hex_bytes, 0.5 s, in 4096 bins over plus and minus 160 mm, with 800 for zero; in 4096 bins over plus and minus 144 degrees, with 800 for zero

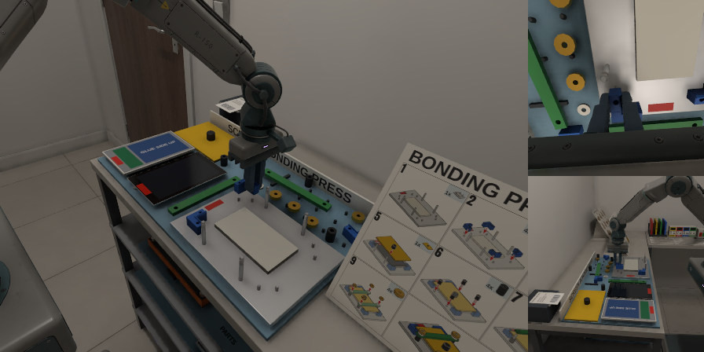R 8 427 574, 0 100 0, -72 0 -69, 15. Base. Camera 1323, 4 58 82, 100 -7 0

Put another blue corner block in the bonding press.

7ED80394A800800808FFF800800800
